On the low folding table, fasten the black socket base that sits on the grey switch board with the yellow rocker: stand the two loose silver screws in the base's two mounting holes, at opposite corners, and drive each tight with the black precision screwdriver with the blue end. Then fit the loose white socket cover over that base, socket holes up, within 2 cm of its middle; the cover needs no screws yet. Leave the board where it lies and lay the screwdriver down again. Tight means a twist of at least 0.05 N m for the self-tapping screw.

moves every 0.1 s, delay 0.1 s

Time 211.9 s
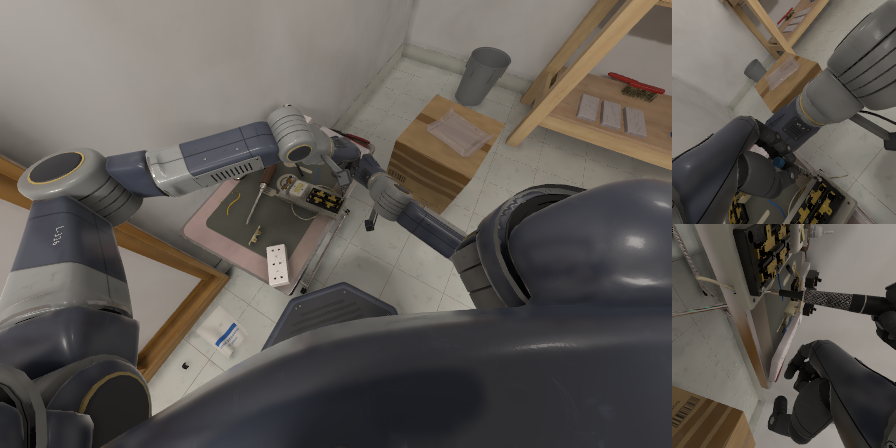C564 R529640364543559568415500553013t518527606i518567608m507544574r490540566l479539559e592614270 L506618343501600506417504444005t518463624i524444625m506443625r490457556l478458551e411567295

L497502500500536500500
L498502499500537500500t496486495m500507497
L499501499500541499500
L499502500500544499500
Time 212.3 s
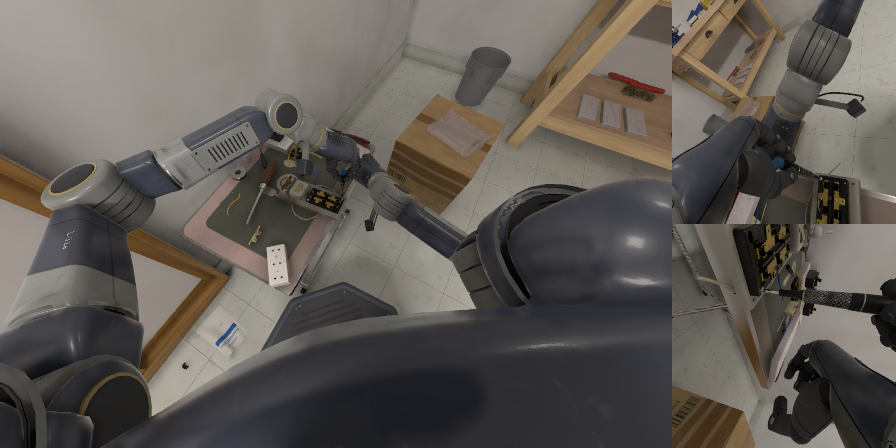C564 R529640364543559568415500553013t518527606i518567608m507544574r490540566l479539559e592614270 L505618343504600505400504498005t518463624i524444625m506443625r490457556l478458551e416573296

L499501499500535499500
L500501498500518500500t495486495
hold
hold
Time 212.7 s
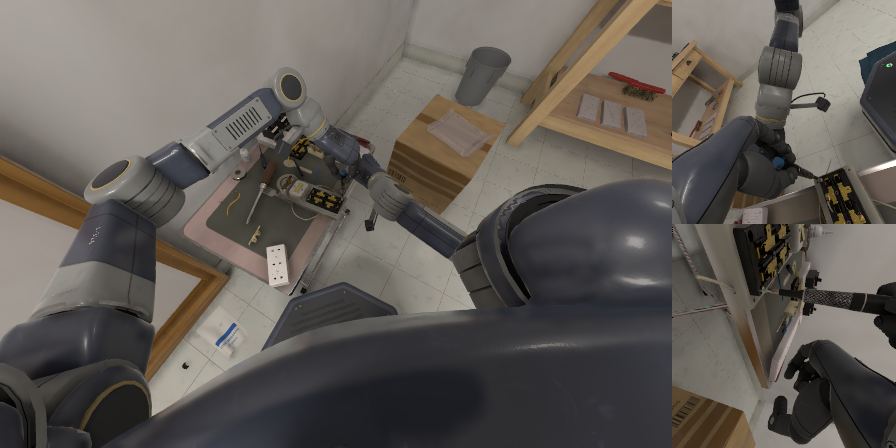C564 R529640364543559568415500553013t518527606i518567608m507544574r490540566l479539559e591614270 L505618342506600503405505529005t516463624i523445625m506443625r490457556l478458551e424573299

hold
hold
hold
hold
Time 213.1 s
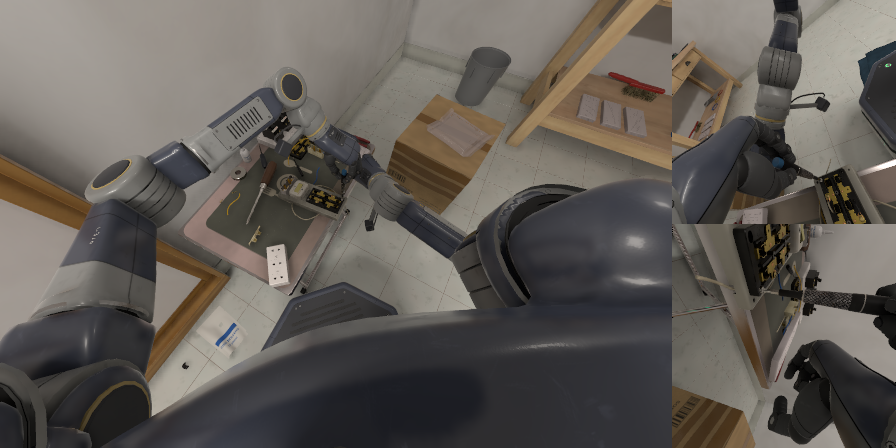C564 R529640364543559568415500553013t518527606i518567608m507544574r490540566l479539559e592614270 L505618342506600503405505529005t515463624i523445625m506442625r490457556l478458551e424573299

L499500500
L499499500500497500500
L499499499500480500500
L499500499500463501500i499506498e470499488
L500499498500459500500
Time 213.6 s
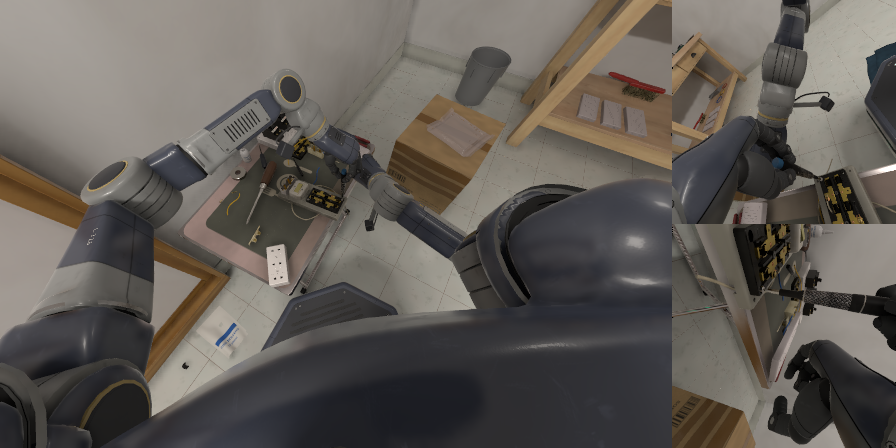C564 R529640364543559568415500553013t518527606i518567608m507544574r490540566l479539559e591614270 L505618342505600504400504509005t513464624i523446625m506441625r490457556l478458551e417573296

L501499498501462499500
L501500498501463500500t502485495i499503499m499510496
L501500499500463500500
L501500499500464499500
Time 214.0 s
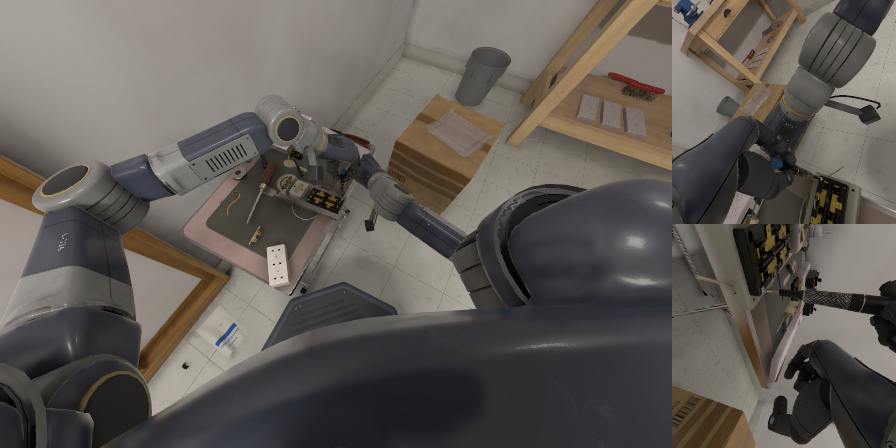C564 R529640364543559568415500553013t518527606i518567608m507544574r490540566l479539559e592614270 L505618342501600506412504452004t511463624i523447625m506441626r490457556l478458551e411569294

L501500499500462500500
L501500500500460500500t504485495m500511495
L501500501500457500500
L501500501500454500500
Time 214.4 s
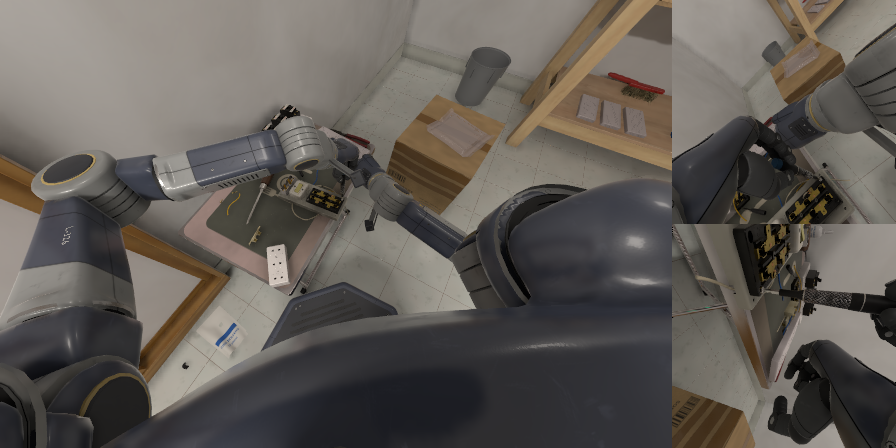C564 R529640364543559568415500553013t518527606i518567608m507544574r490540566l479539559e592615270 L506618342499600506453505412005t512463624i523447625m506441626r490457556l478458551e419569298

L501500500500452500500e546503514
L500500500500452501500
L500500501500452501500t505485495e552503508
L500500500500452501500
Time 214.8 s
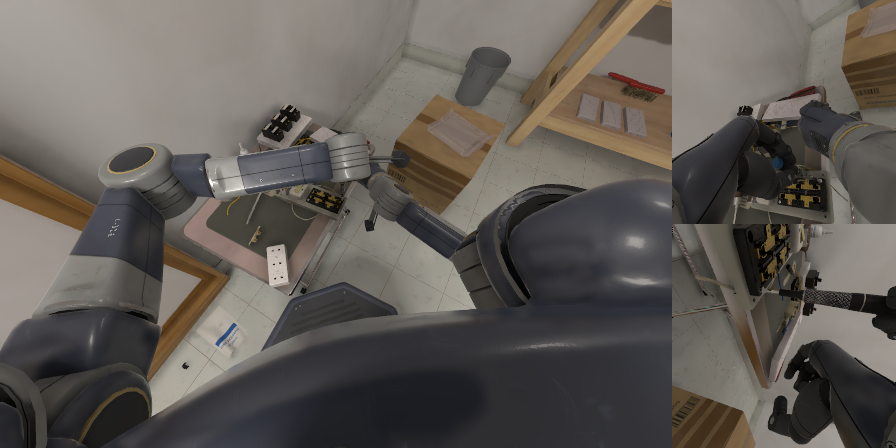C564 R529640364543559568415500553013t518527606i518567608m507544574r490540566l479539559e591614270 L506618343495600504522505403005t513463624i523446625m507441626r490457556l478458551e439571303

L500500500499452501500e551502500
L499500500499452500500i498505497
L499500499500463500500
L499500497500483501500
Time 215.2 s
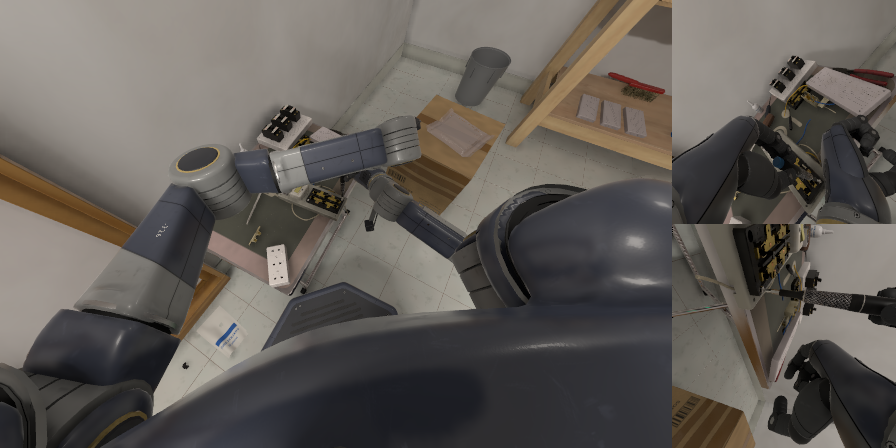C564 R529640364543559568415500553013t518527606i518567608m507544574r490540566l479539559e591615270 L506618344494600500580505440005t515463624i523445625m507442625r490457556l478458551e458572302

L499500498t502487496i499505499m499508496
Lt501490497i499504500m500507497
Li499504499
hold
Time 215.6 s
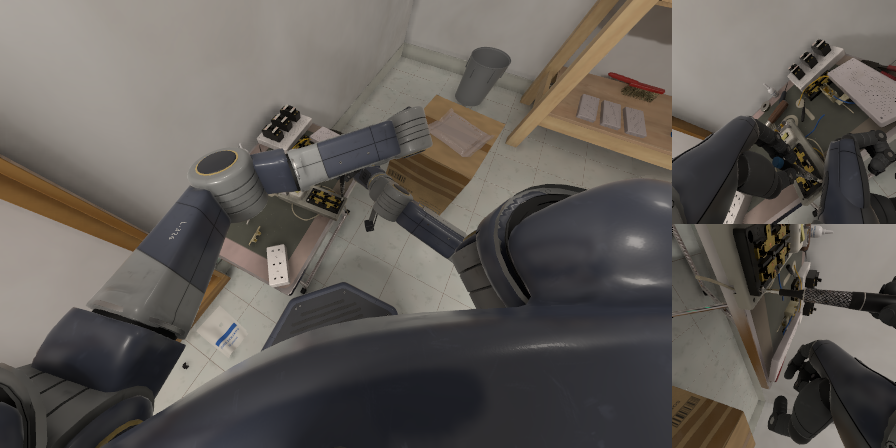C564 R529640364543559568415500553013t518527606i518567608m507544574r490540566l479539559e591615270 L506618343493600499585505447005t515464624i523445626m506442625r490457556l478458551e460572302

L500501499
L500502499500512500500e488499502
L500501499500534500500t502489496m499508496
L499501498499549500500t501487495i499505498e450498504
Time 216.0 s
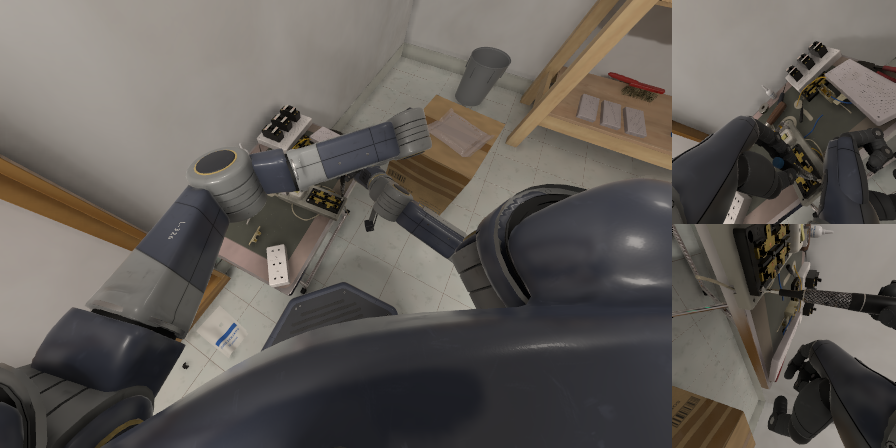C564 R529640364543559568415500553013t518527606i518567608m507544574r490540566l479539559e591615270 L506618344493600500576505435005t516464624i523445625m507442625r490457556l478458551e453571303

L499502497499554500500t501486495i499506498m499509496
L499501497500554500500t499486495i498508497e441498495
L499501496500555500500e440497490
L498502496499555500500t498486495e444497486
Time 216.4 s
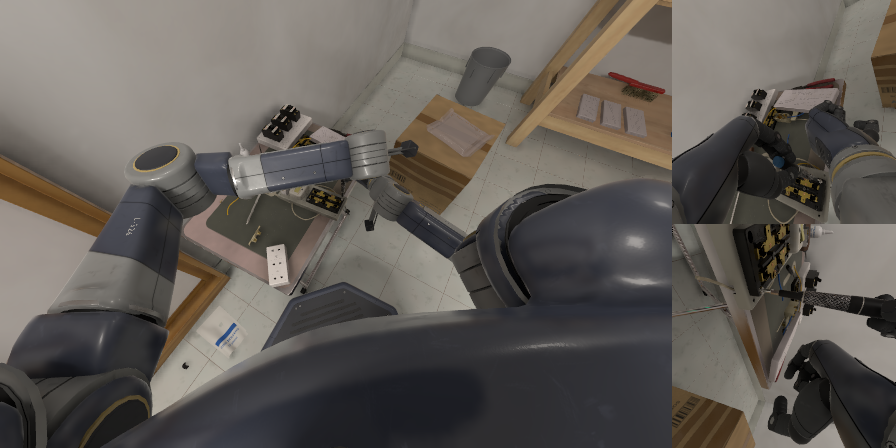C564 R529640364543559568415500553013t518527606i518567608m507544574r490540566l479539559e591615270 L506618343495600505507505400004t518463624i524444626m506443625r490457556l478458551e429570301

L498502497499553500500e451497484
L498502498500549499500e461490486
L497502498500543499500
L497501499500538500500t497486495i499508497
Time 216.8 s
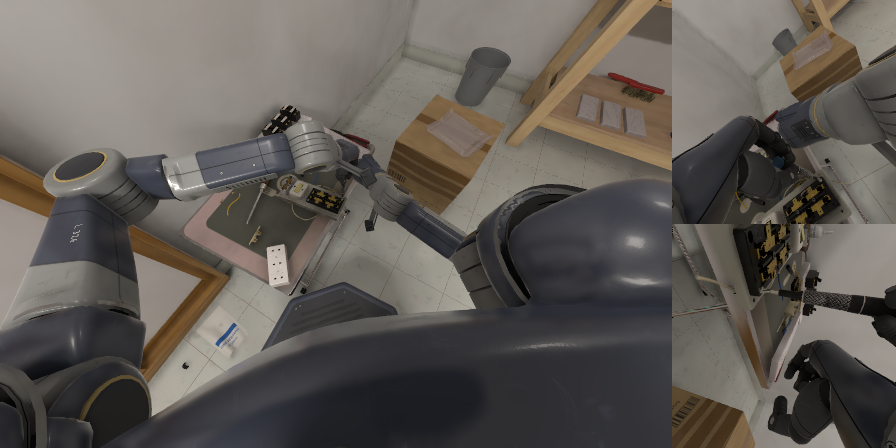C564 R529640364543559568415500553013t518527606i518567608m507544574r490540566l479539559e592615270 L506618343499600506436504423004t518463624i523444625m505443625r490457556l478458551e413566296

L497501500500535500500
L498502500500535499500
L498502500500535499500t496486495
L498501500500537500500
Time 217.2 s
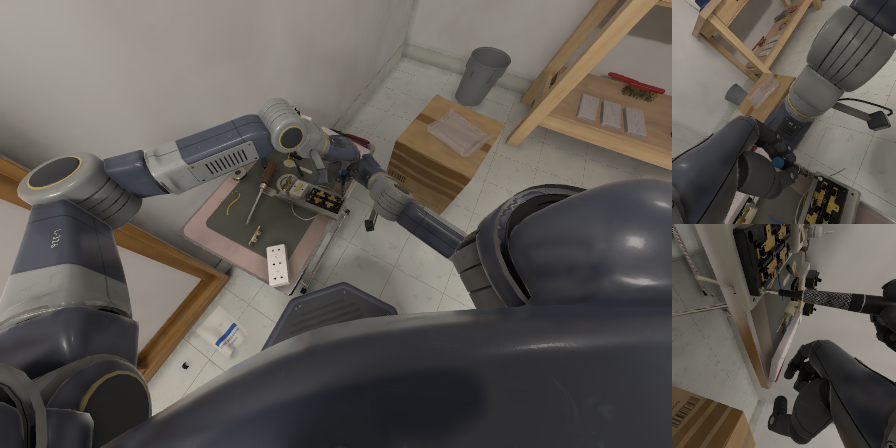C564 R529640364543559568415500553013t518527606i518567608m507544574r490540566l479539559e592614270 L505618343502600506406504466004t518463624i524445625m505443625r490457556l478458551e412570295

L498501500500541500500
L499501499499543499500
L500501498499531499500
hold
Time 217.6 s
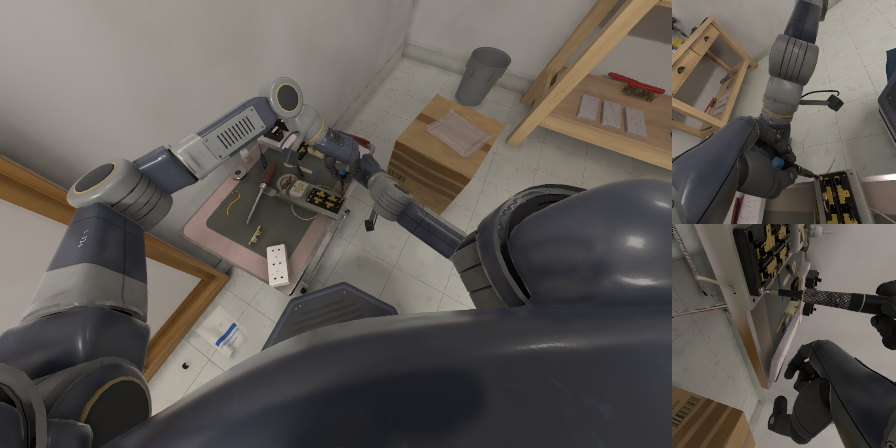C564 R529640364543559568415500553013t518527606i518567608m507544574r490540566l479539559e592614270 L505618343506600503403505524004t517463624i524445625m505443625r490457556l478458551e423574298

hold
Lt495486495
hold
L499500500
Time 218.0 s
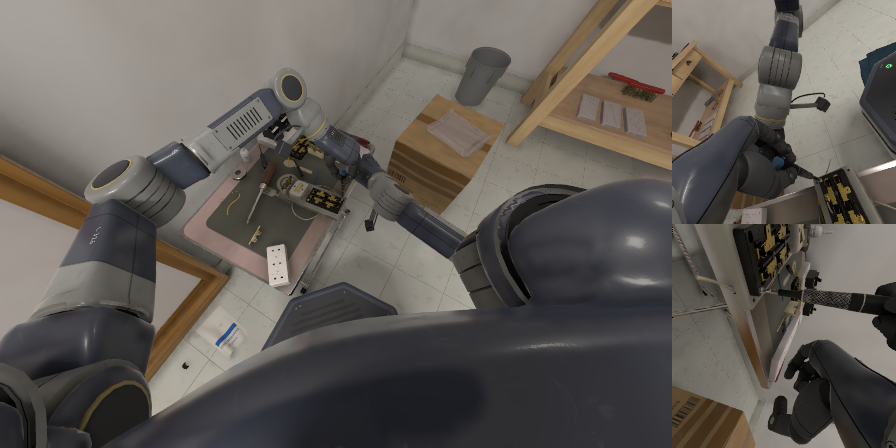C564 R529640364543559568415500553013t518527606i518567608m507544574r490540566l479539559e592614270 L505618342506600502404505529004t516463624i524445625m505443625r490457556l478458551e424574299

L499499500501499501500
L499499499501484501500
L500499499500466500500e472500489
L500499498500460499500t499485494i499505498
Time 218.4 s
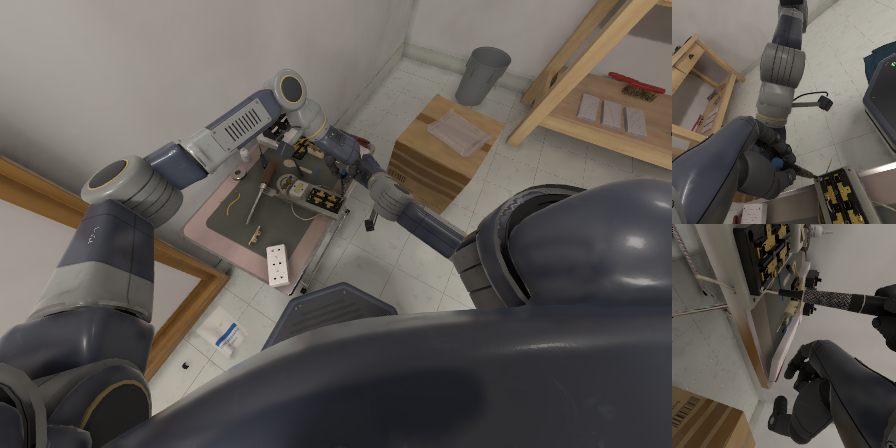C564 R529640364543559568415500553013t518527606i518567608m507544574r490540566l479539559e591614270 L505618342504600504401504512004t513464624i524447625m506442625r490457556l478458551e418573296

L501499498500461500500
L501500499500463500500
L501500500501464500500t502485495i499503499
L501499499500463500500
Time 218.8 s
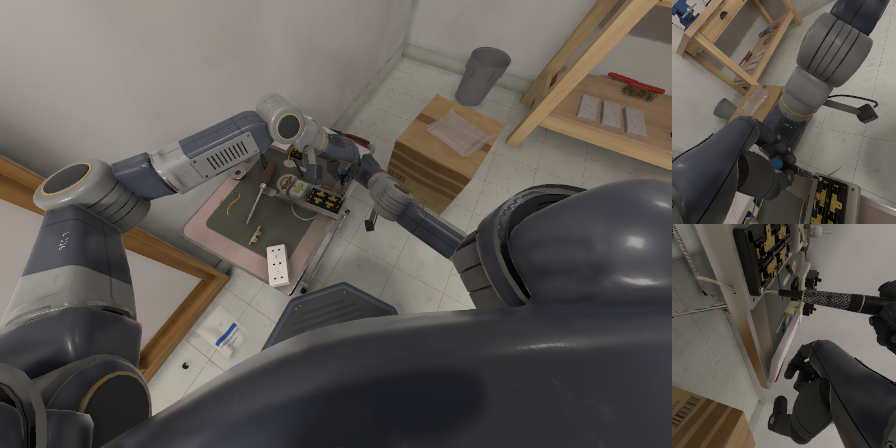C564 R529640364543559568415500553013t518527606i518567608m507544574r490540566l479539559e592614270 L505618343502600506411504455004t512463624i524447624m506441625r490457556l478458551e411568294

L501500499500462499500
L501500500500460500500
L501500500500458500500
L501500501500455500500t504485495
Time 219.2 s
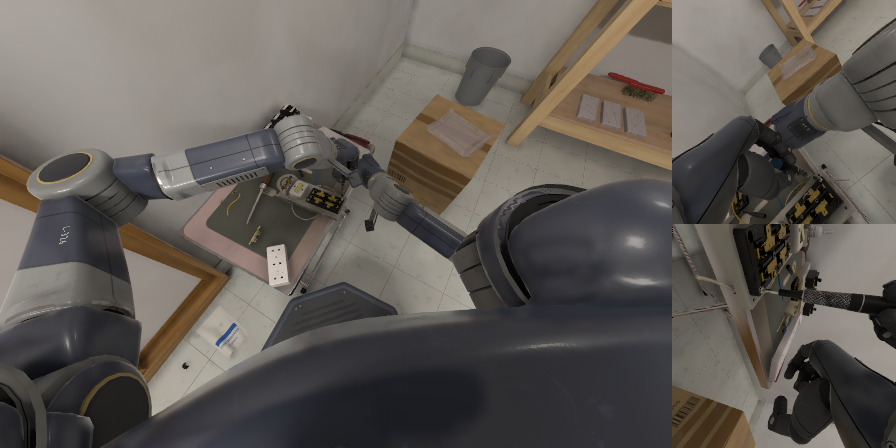C564 R529640364543559568415500553013t518527606i518567608m507544574r490540566l479539559e592615270 L506618343498600506450504413004t512463624i524447625m506441625r490457556l478458551e418568298

L501500501500453500500e545503514
L500500501500452501500
L500500501500452501500
L500500500500452501500t503485495i498505498e552503505
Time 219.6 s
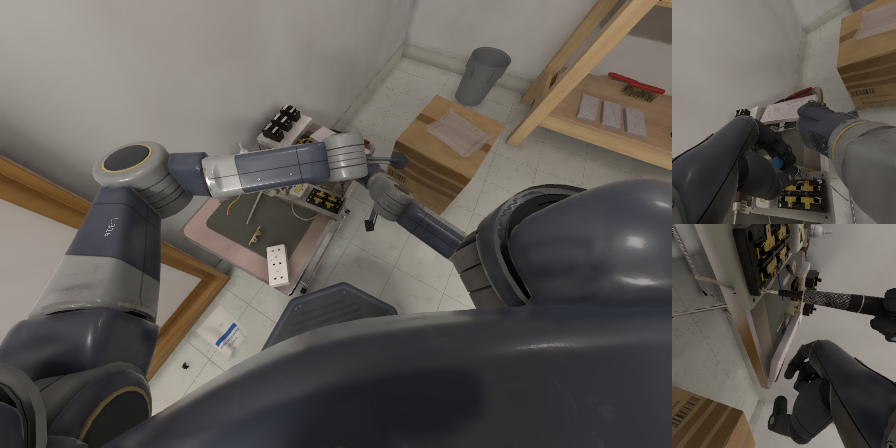C564 R529640364543559568415500553013t518527606i518567608m507544574r490540566l479539559e591615270 L506618343496600504518505402004t514463624i524446625m506441625r490457556l478458551e438570303

L499500500500452501500
L499500500499452501500
L499500499499459500500e541500496
L499500498500478500500
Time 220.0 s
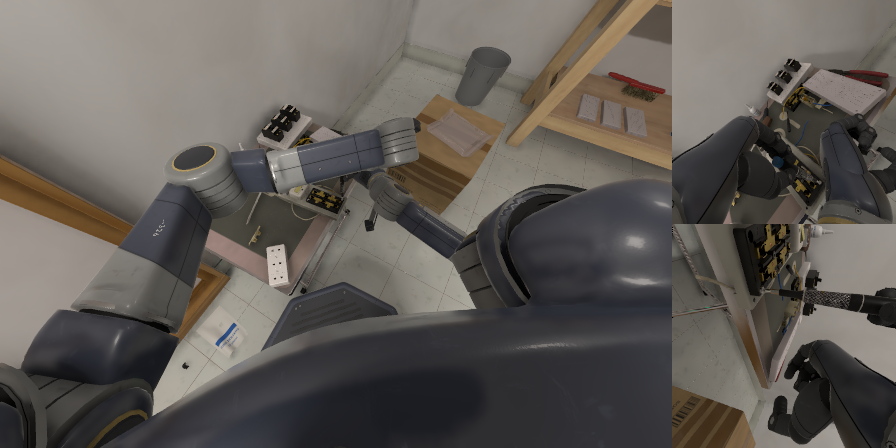C564 R529640364543559568415500553013t518527606i518567608m507544574r490540566l479539559e591615270 L506618344494600500578505438005t514463624i523446625m506441625r490457556l478458551e458571302

Lt503487496
Lt502490497i499503499m500508497
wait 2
L500501499t503490497
L500501499500509500500
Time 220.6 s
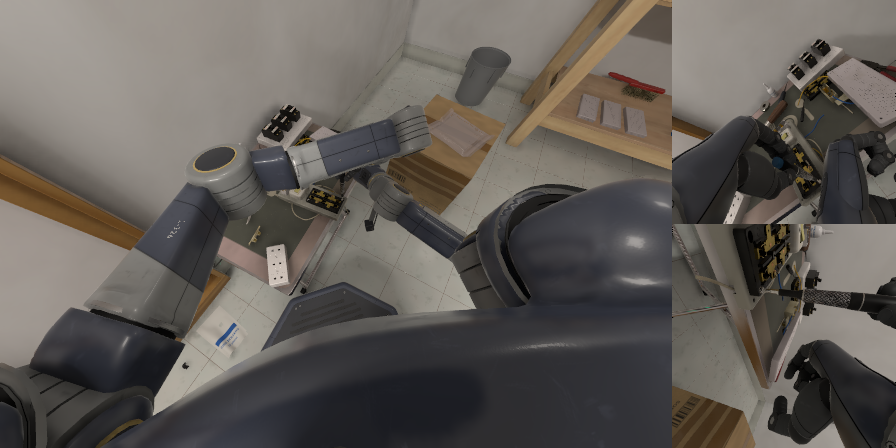C564 R529640364543559568415500553013t518527606i518567608m507544574r490540566l479539559e591615270 L506618344494600499585505447005t514463624i523445625m506441625r490457556l478458551e459571302

L500501499500529500500t503489496
L500501498500547500500t502487495i499505498m500508496e454499504
L499502497500554500500t501486495i499506498m500508496
L499502497499554500500t500485495i498507497m500509496e441497496
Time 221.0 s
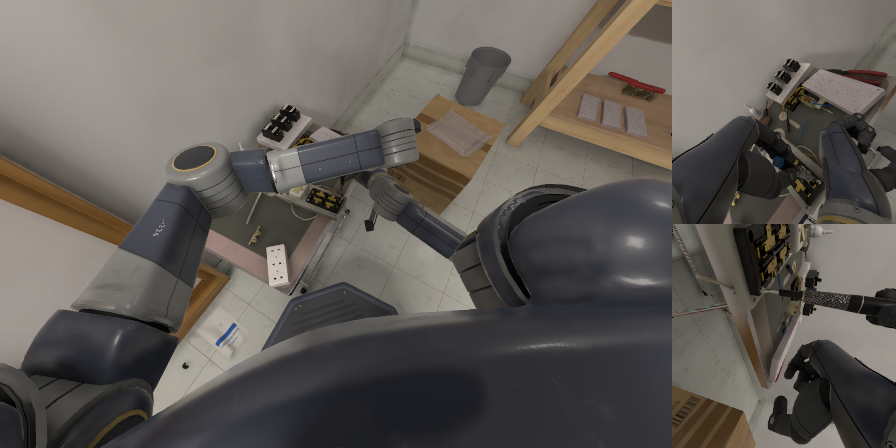C564 R529640364543559568415500553013t518527606i518567608m507544574r490540566l479539559e591615270 L506618344494600502549505413005t517463624i524444625m506443625r490457556l478458551e442570303

L499501496499554500500i498508497m500508497
L499501496500555500500t498486495e444497487
L498502497500554500500e450495485
L498502497500551500500e459489486
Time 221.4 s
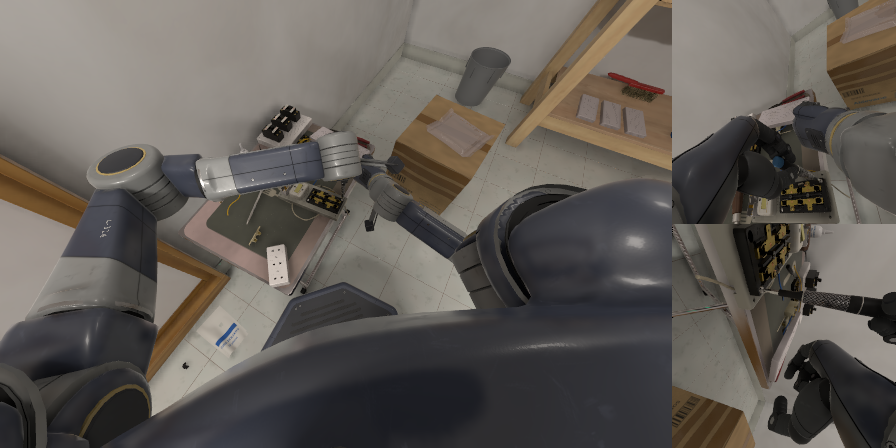C564 R529640364543559568415500553013t518527606i518567608m507544574r490540566l479539559e591615270 L506619343496600506470504405004t517463624i524444625m506443625r490457556l478458551e420568298

L498502497499544499500
L497502499499538499500
L497502499500536499500
L498502499500535499500
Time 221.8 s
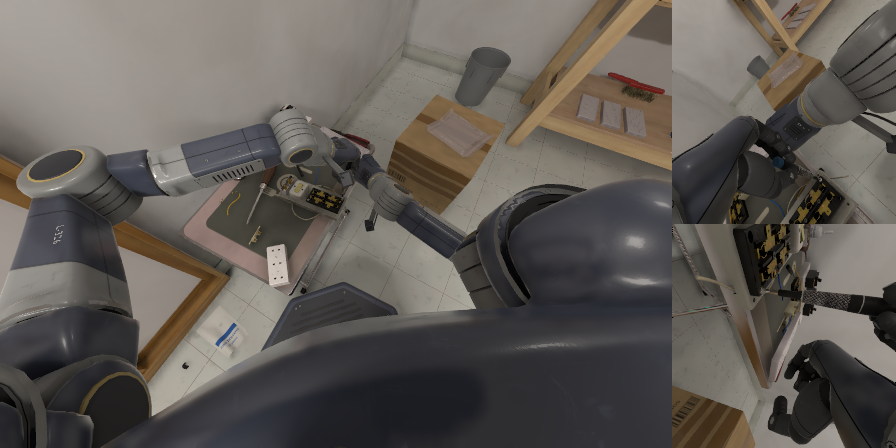C564 R529640364543559568415500553013t518527606i518567608m507544574r490540566l479539559e592614270 L506619343500600506419504441004t517463624i524444625m506443625r490457556l478458551e411567295

L498502500500535500500t497486495e505512500
L498502500500536500500
L498501499500540499500
L498501499499544499500
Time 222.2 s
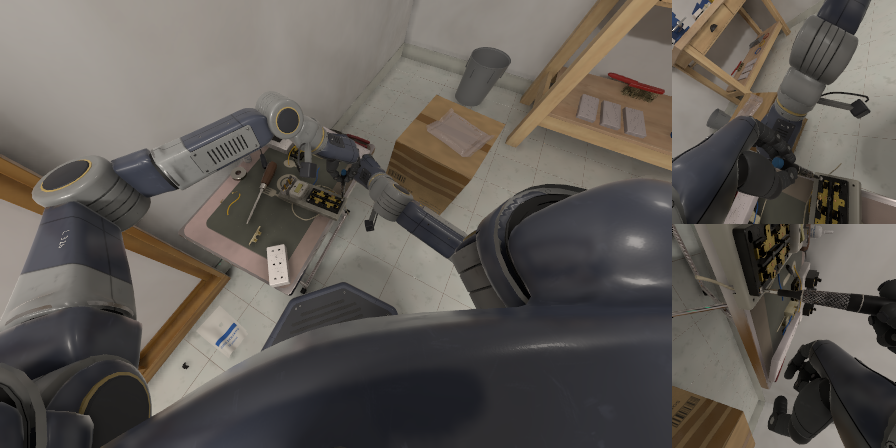C564 R529640364543559568415500553013t518527606i518567608m507544574r490540566l479539559e591615270 L505619343504600505400504491004t517463624i524444625m506443625r490457556l478458551e416572296

L499501499499534500500
L500501499500515500500t496486495
hold
L499501499500501500500
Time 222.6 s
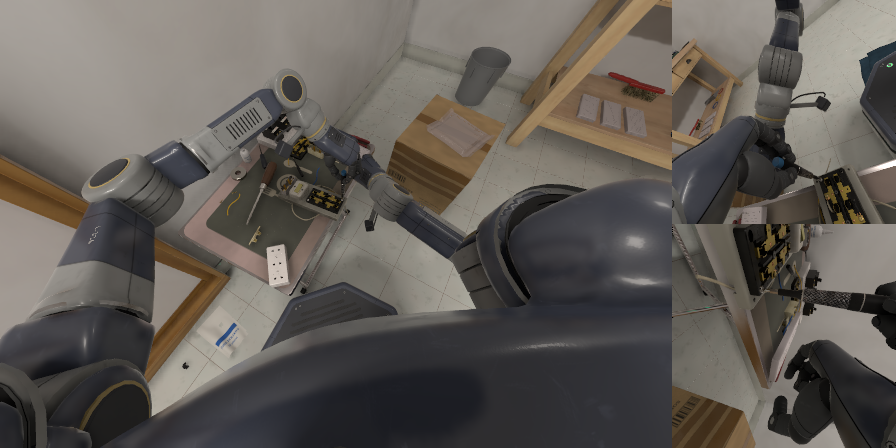C564 R529640364543559568415500553013t518527606i518567608m507544574r490540566l479539559e591615270 L505619343506600503404505529005t517463624i524445625m506443625r490457556l478458551e423573299

hold
hold
hold
L499500499
L499499499500497500500
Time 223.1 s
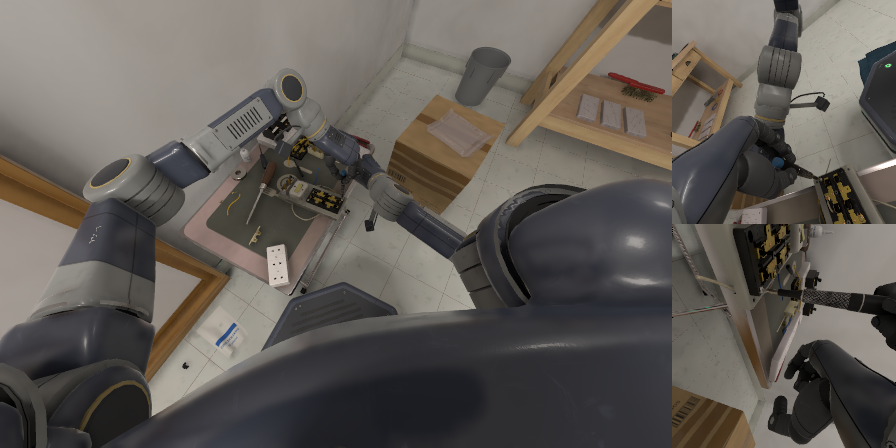C564 R529640364543559568415500553013t518527606i518567608m507544574r490540566l479539559e591615270 L505619342506600502405505529005t516463624i523445625m506443625r490457556l478458551e424573299

L499499499500480501500
L500499498500463501500
L500499498501459500500i499505498e471494489
L501499498501462499500
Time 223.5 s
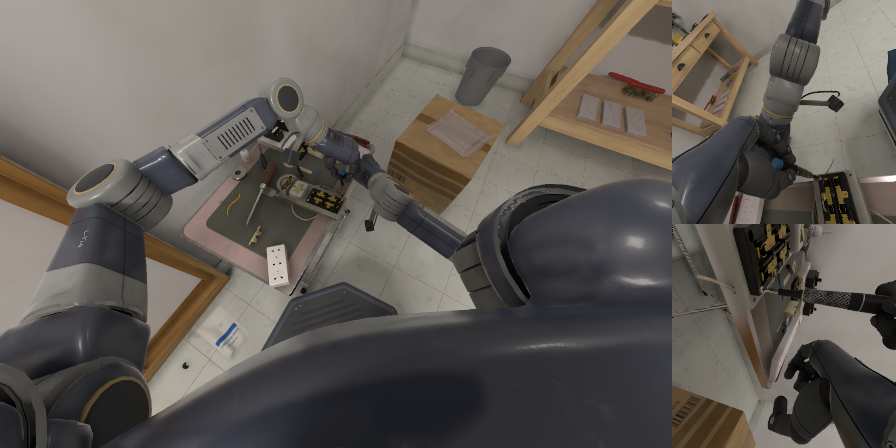C564 R529640364543559568415500553013t518527606i518567608m507544574r490540566l479539559e592615270 L505619342503600504400504493005t513464624i523446625m506442625r490457556l478458551e414572295

L501500498500464499500
L502500498500464500500e496490500
L501500499500464500500
L501500499500463500500t503485495i499503499m500510495
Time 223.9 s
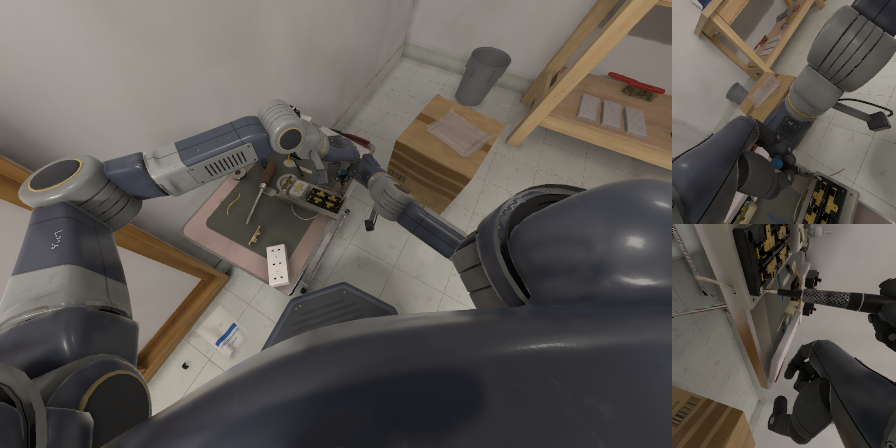C564 R529640364543559568415500553013t518527606i518567608m507544574r490540566l479539559e592614270 L506618342501600506419504442004t512463624i523447624m506441626r490457556l478458551e412568295

L501500500500460500500
L502500500500457500500e529500513
L501500501500455500500
L501500501500453501500
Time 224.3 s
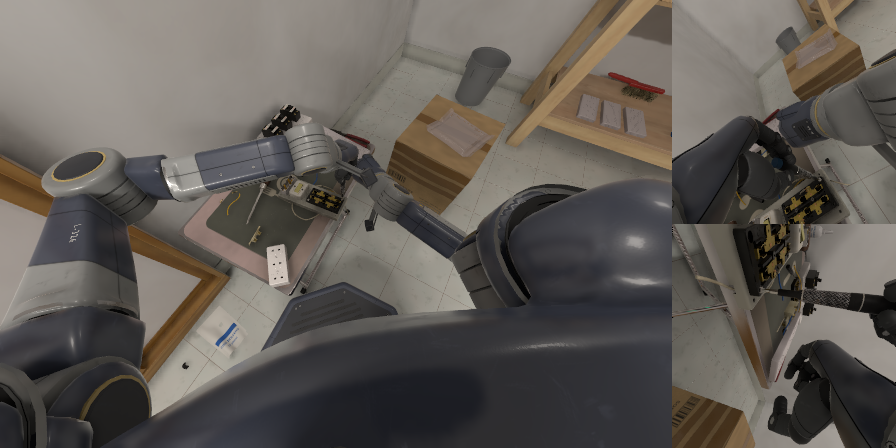C564 R529640364543559568415500553013t518527606i518567608m507544574r490540566l479539559e591615270 L506619342498600506467505406005t512463624i523447625m507441625r490457556l478458551e423568299

L501500500500452501500t504485495e550503512
L501500500500452501500
L500500501500452501500e551504504
L500500500500452501500
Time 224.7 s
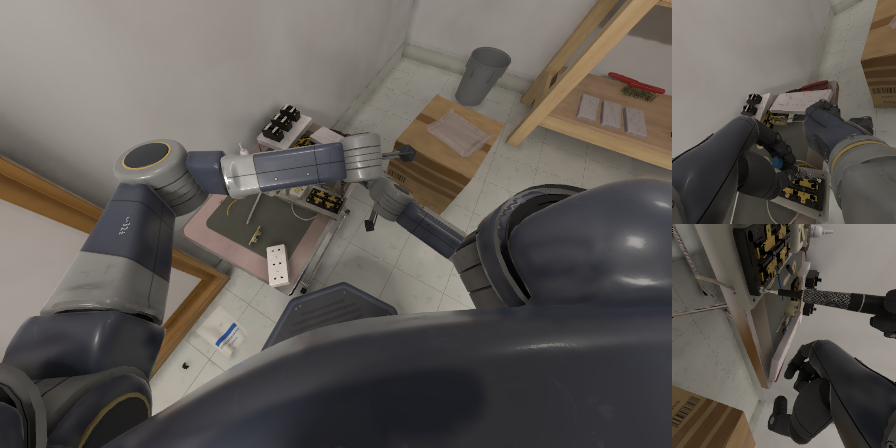C564 R529640364543559568415500553013t518527606i518567608m507544574r490540566l479539559e591615270 L506619343495600503537505407005t513463624i523446625m507441625r490457556l478458551e444570303

L500500500500452501500e550501497
L499500499499461500500
L499500498499481500500t504485494i499505498
L499500498500495500500t504487495i499504498m499509496
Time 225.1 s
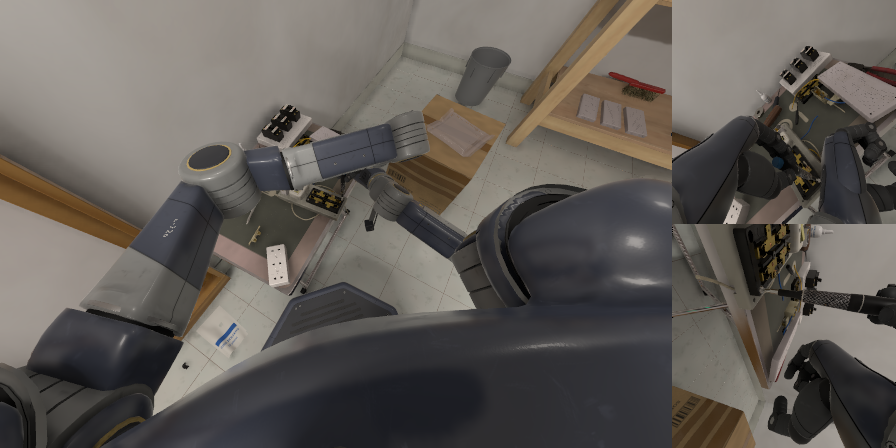C564 R529640364543559568415500553013t518527606i518567608m507544574r490540566l479539559e591615270 L506618343494600499584505446005t514463624i524446625m507441625r490457556l478458551e459570302

Lt504490497i499503499m499508497
hold
hold
L500501499
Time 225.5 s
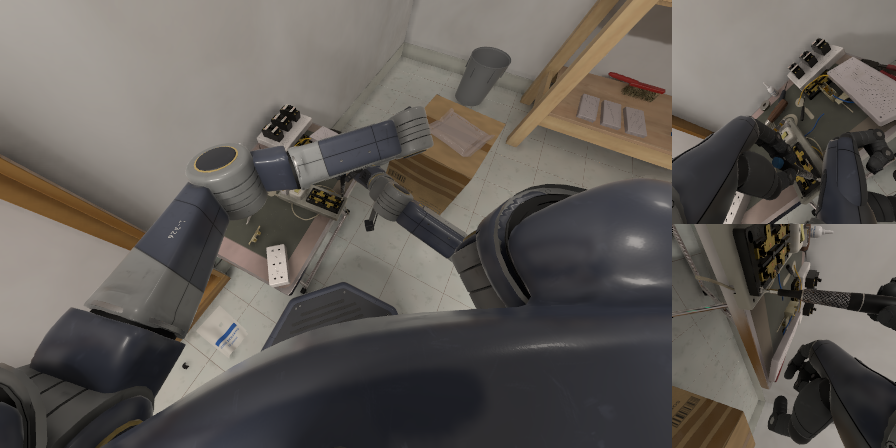C564 R529640364543559568415500553013t518527606i518567608m507544574r490540566l479539559e591615270 L506618343494600499585505447005t515464624i524446625m506442625r490457556l478458551e460570302

L500501499500511500500
L500501499500532500500t503488496m500508497
L499501498500548500500t502486495i499505498e452498504
L498501497499554500500t501485495i498506498m500508497
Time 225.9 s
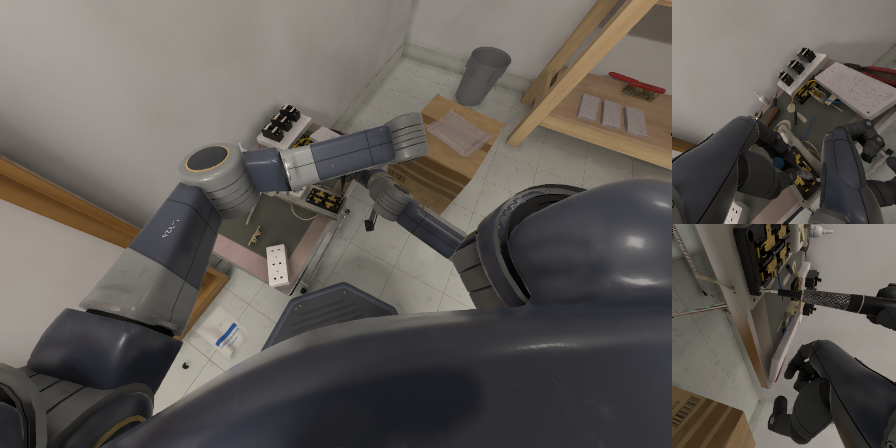C564 R529640364543559568415500553013t518527606i518567608m507544574r490540566l479539559e591614270 L506619343494600501564505423005t517464624i524445625m506443625r490457556l478458551e448570303

L498501497499555500500t500484494i498507497m500508496e441496496
L499502497500554500500e440496491
L498502496500554500500
L498502496499554500500e449497484
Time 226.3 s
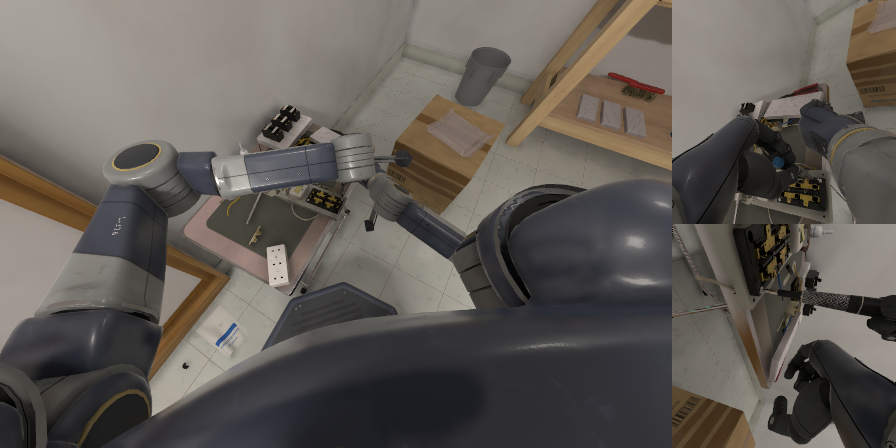C564 R529640364543559568415500553013t518527606i518567608m507544574r490540566l479539559e591615270 L506619343496600505488505401005t518463624i524444625m507443625r490457556l478458551e424569300

L498502497499550499500t498485495e459487486
L497502498500543499500
L497502500500538499500
L497501500500536499500
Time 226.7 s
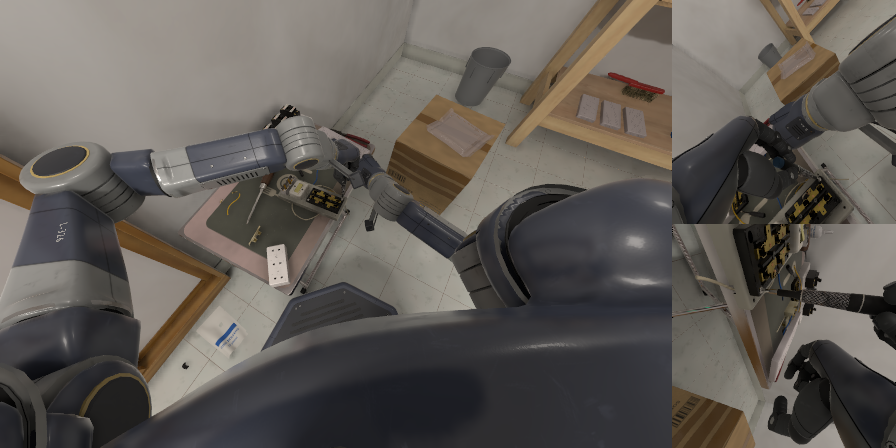C564 R529640364543559568415500553013t518527606i518567608m507544574r490540566l479539559e592614270 L506619342500600506427504432005t518463624i524445625m507443625r490457556l478458551e412565295

L498501500500535500500
L498501500500535500500
L498501500500536499500t497485494m499507497
L499501501500540499500e524521506
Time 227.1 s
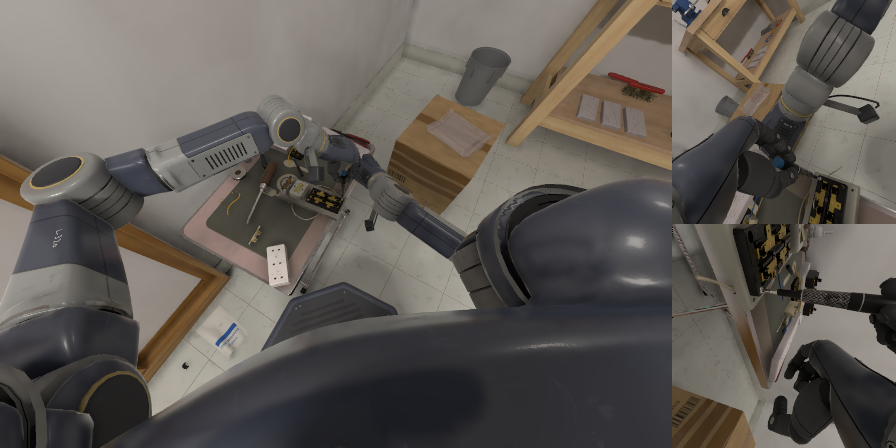C564 R529640364543559568415500553013t518527606i518567608m507544574r490540566l479539559e591614270 L505619342503600505402504478005t518463624i524445625m507443625r490457556l478458551e414571295

L499501500500544500500e536517511
L500501498499532499500
L500501498499514499500
Lt496486495m500508497
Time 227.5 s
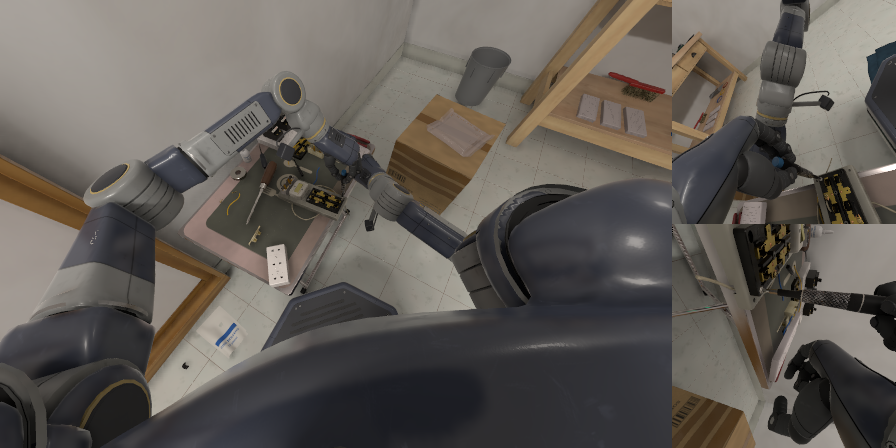C564 R529640364543559568415500553013t518527606i518567608m507544574r490540566l479539559e591614270 L505619342506600502404505528004t517463624i524444625m506443625r490457556l478458551e424575298

hold
hold
hold
L499500500
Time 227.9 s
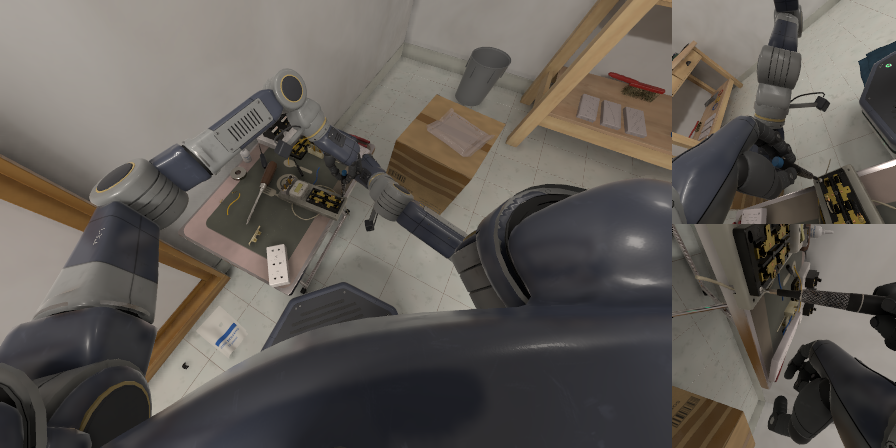C564 R529640364543559568415500553013t518527606i518567608m507544574r490540566l479539559e591614270 L505619342506600502404505529004t516463624i524445625m506442625r490457556l478458551e424575298

L499499500500497501500
L499499499500480501500
L500500499501463500500
L500500498501458500500i499505499e470498487
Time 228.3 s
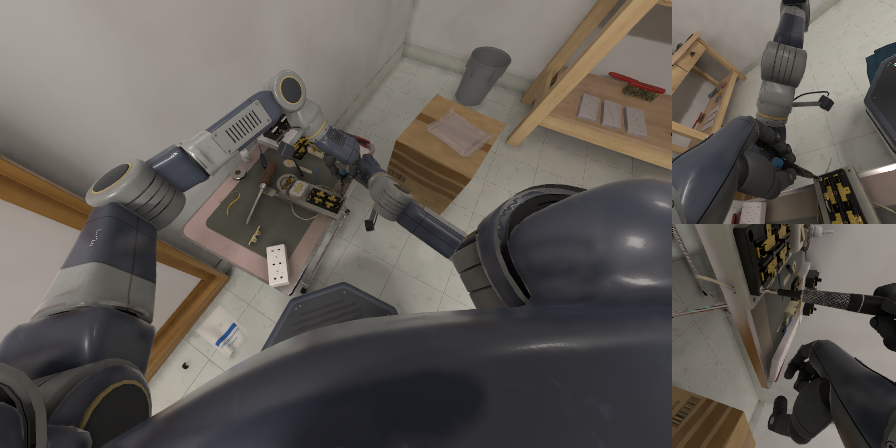C564 R529640364543559568415500553013t518527606i518567608m507544574r490540566l479539559e591614270 L505619343504600503400504508004t514463624i523446625m506442625r490457556l478458551e418576295

L501500498500459500500
L501500499500461499500e488495495
L501500499500462499500t503485494m500510495
L501500499500461500500
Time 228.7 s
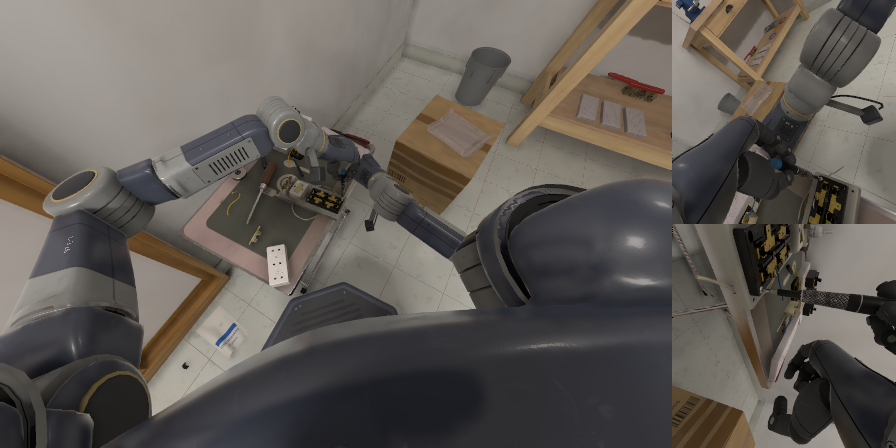C564 R529640364543559568415500553013t518527606i518567608m507544574r490540566l479539559e591614270 L505619342502600506413505450004t511463624i523448625m506441626r490457556l478458551e412574293

L501500500500459500500
L501500500500457500500t505484495i499502499
L501500500500455501500
L501500501500453501500e541501515
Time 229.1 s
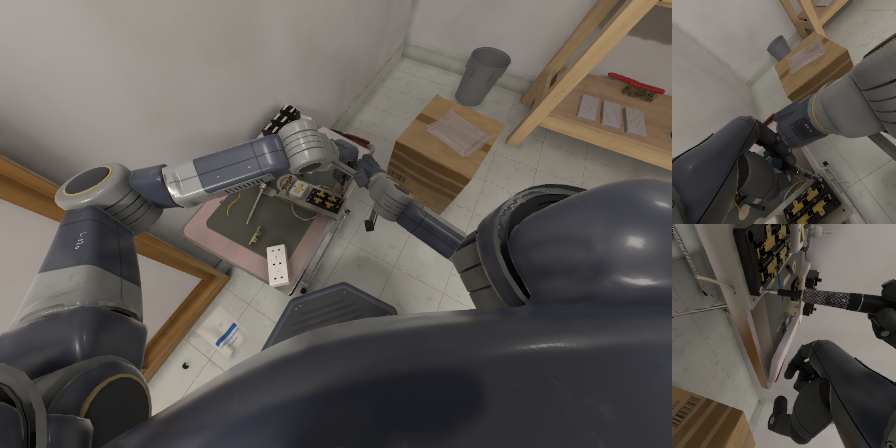C564 R529640364543559568415500553013t518527606i518567608m507544574r490540566l479539559e592615270 L506619343498600506459504409004t512463624i523447625m507441625r490457556l478458551e421575297

L500500501500452500500
L500500501500452501500e549501510
L500500501500452501500t505485495i499504498m499511495
L500500500500452501500e552500503
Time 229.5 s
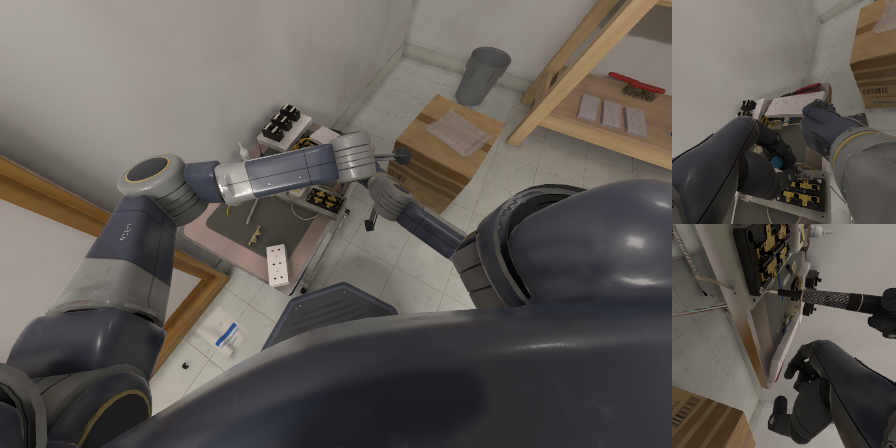C564 R529640364543559568415500553013t518527606i518567608m507544574r490540566l479539559e591614270 L506619343495600503529505404005t513463624i523446625m506441625r490457556l478458551e442575302

L499500500500452501500
L499500500499455501500e546492498
L499500499499471500500
L499500498500489500500t503488496m500509496
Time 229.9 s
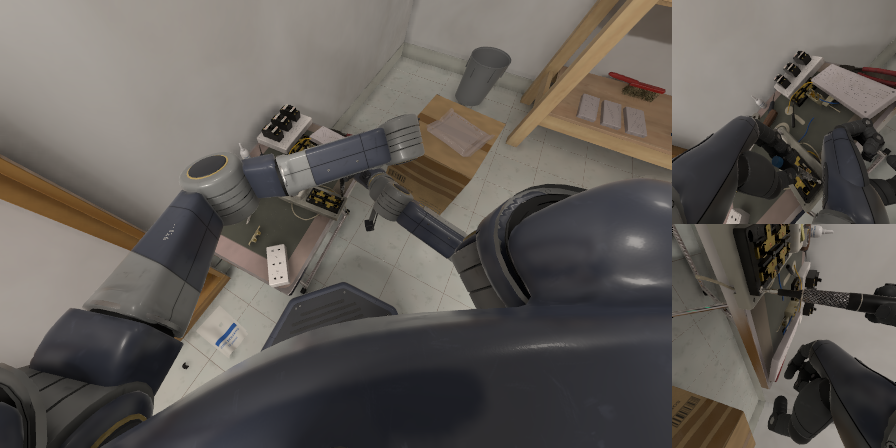C564 R529640364543559568415500553013t518527606i518567608m507544574r490540566l479539559e591615270 L506619344494600499582505443004t515463624i524445625m506441625r490457556l478458551e459573301

Lt502489497i499504499m500508497
Lt502490497
hold
Lt503488496i498505498m500509496
L500501499500503500500t503486495
